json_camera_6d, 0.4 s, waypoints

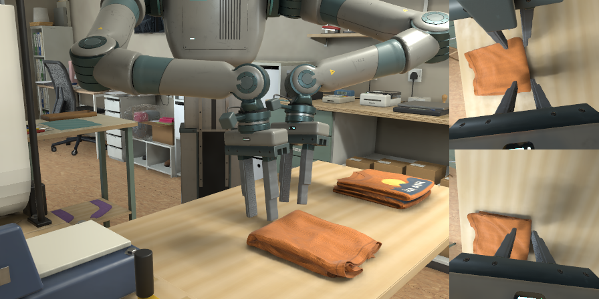R 74 126 877, 10 99 13, -71 -2 71, 43. L 151 107 964, -9 99 -5, -71 -3 70, 37. Base. Camera 388, 0 -97 -23
{"right": {"position": [0.074, 0.126, 0.877], "rotation": [-0.702, 0.162, -0.694, -0.705, -0.023, 0.708], "gripper": 0.043}, "left": {"position": [0.151, 0.107, 0.964], "rotation": [-0.699, -0.103, -0.707, -0.709, -0.027, 0.705], "gripper": 0.037}, "base": [0.000, 0.000, 0.000]}

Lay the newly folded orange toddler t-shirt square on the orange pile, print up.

{"right": {"position": [0.073, 0.157, 0.887], "rotation": [-0.702, 0.161, -0.694, -0.705, -0.023, 0.708], "gripper": 0.043}, "left": {"position": [0.147, 0.136, 0.973], "rotation": [-0.701, -0.097, -0.706, -0.708, -0.023, 0.706], "gripper": 0.037}, "base": [0.000, 0.000, 0.001]}
